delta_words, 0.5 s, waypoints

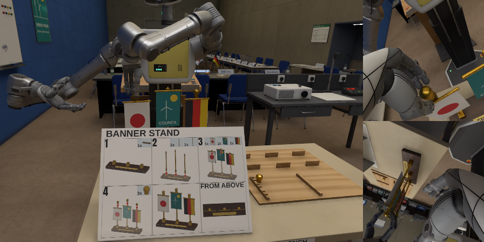R -439 216 1011, 94 -33 -8, 34 93 16, 104, tips 9 -10 133, 25 112 135, 7 113 135, -11 113 131. L -175 196 965, 1 100 0, 30 -1 -95, 32, tips 15 -27 134, 25 -75 135, 6 -75 135, -11 -73 131. Base. Camera 509, 1 31 95, 100 -2 0

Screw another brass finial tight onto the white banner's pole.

R away 1 L right 1 up 1 away 2 ccw 57 tipleft 1t500501500i500501500m500500500r500499500 B500500500
